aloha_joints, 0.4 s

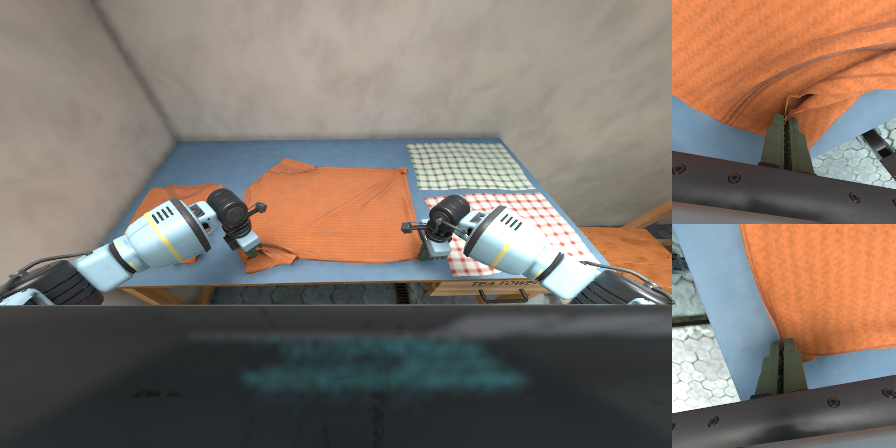R joints 50 41 -61 88 -122 83 -56, 443 -275 817, 0 1 -100, 100 9 0, 3. L joints 54 41 -65 91 59 -85 -2, 444 258 837, 0 0 -100, -72 -69 0, 4. Torso joints 520. Base. Head 0 52. Camera 83 0 1437, 62 0 -78, 0 -100 0
[0.944, 0.719, -1.141, 1.587, 1.030, -1.484, -0.037, 0.03, 0.868, 0.723, -1.069, 1.540, -2.138, 1.453, -0.970, 0.03, 0.520, 0.000, 0.000, 0.000, -0.001, 0.902]

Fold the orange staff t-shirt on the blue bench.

[0.954, 0.794, -1.152, 1.751, 1.072, -1.526, -0.172, 0.05, 0.869, 0.731, -1.063, 1.560, -2.134, 1.466, -0.939, 0.05, 0.520, 0.000, 0.000, 0.000, -0.003, 0.900]
